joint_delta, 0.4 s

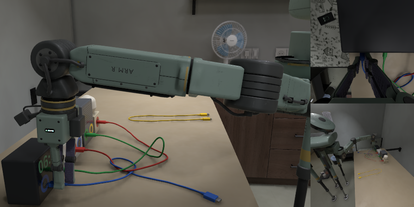R joints -61 104 89 64 78 93 -3, 796 303 50, 6 0 -100, 0 -100 0, 12. Torso joints 561. Base. Camera 560 814 354, 8 -96 -26, -100 -8 0

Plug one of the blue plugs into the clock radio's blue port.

R522499506468504504511488 B500500500
